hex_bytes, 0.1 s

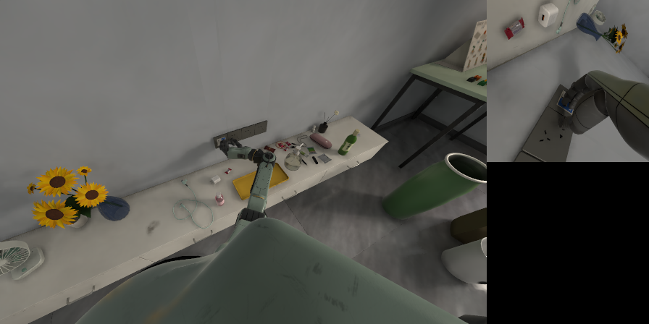R -85 650 664, -43 0 90, -90 1 -43, 28, tips 19 32 149, 31 78 149, 8 79 149, -13 49 80. Base. Head -59 52. Camera 840, 0 78 62, 100 0 0

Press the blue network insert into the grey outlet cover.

800800800800800800BE18008008007FD80C803800800800800800800800800800800800
